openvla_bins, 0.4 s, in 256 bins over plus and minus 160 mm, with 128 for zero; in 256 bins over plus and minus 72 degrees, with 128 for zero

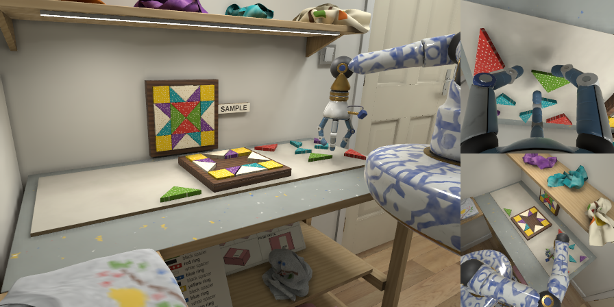R 353 -33 1063, -2 96 29, -99 2 -14, 54, tips 0 -35 147, 31 17 147, -30 17 147. Base. Camera 339, 2 -96 -29

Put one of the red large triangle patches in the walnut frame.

128 128 128 128 128 128 97 128 128 128 128 128 128 128 128 128 128 76 128
